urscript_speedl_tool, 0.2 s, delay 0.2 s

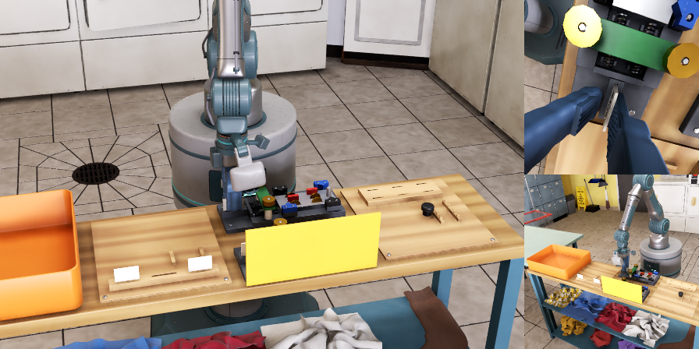R -60 882 1464, 0 100 0, 25 0 -97, 14. Base. Camera 1725, 0 48 87, 100 0 0

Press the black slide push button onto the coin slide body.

speedl(in_tool([-0.001, 0.002, -0.113, 0.00, 0.00, 0.00]), a=5)
rq_move(184)
set_base([0.000, 0.000, 0.00])
